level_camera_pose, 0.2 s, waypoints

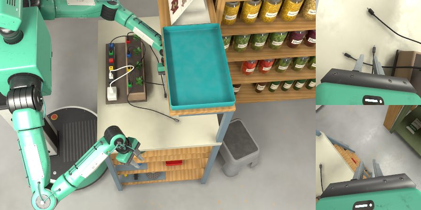R -104 1447 499, 41 89 -21, -45 -1 -90, 28. L 41 1566 990, 5 92 -38, -99 0 -12, 29. Base. Camera 1649, -1 88 48, 100 1 0
R474862375541589479455499410028 L510891497505592462401500488029 B500500500

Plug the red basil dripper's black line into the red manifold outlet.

R474862375542588478456499410028 L511895496505592462401500487029
